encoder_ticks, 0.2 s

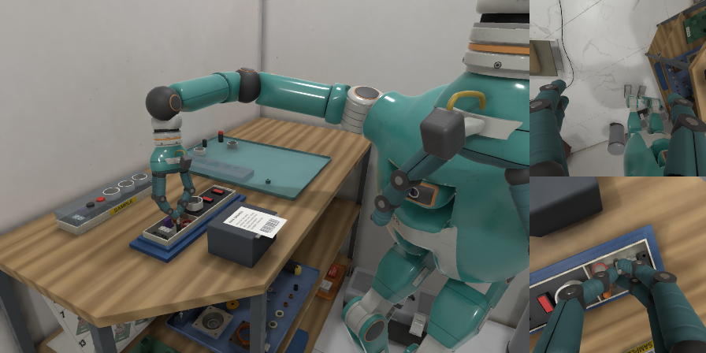R joints 110 77 -75 83 108 -80 19, 597 -281 70, 5 24 -97, 98 19 10, 0, tips 0 -7 145, 12 8 147, -12 4 146. L joints 156 75 -102 83 -59 103 -51, 522 263 288, 0 0 -100, 0 -100 0, 126, tips 0 75 145, 12 -74 147, -12 -74 147. Torso joints 355. Base. Camera 783 371 462, -49 -76 -42, -85 53 3
3295,2922,1198,2990,3278,1137,2260,0,0,-7,145,12,8,147,-12,4,146,3818,2900,892,2995,1371,3222,1471,126,0,75,145,12,-74,147,-12,-74,147,355,0,0,2048

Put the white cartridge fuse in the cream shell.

3292,2923,1198,2990,3277,1139,2258,0,0,-2,144,12,1,144,-12,2,145,3818,2900,892,2995,1371,3222,1471,126,0,75,145,12,-74,147,-12,-74,147,355,0,0,2048
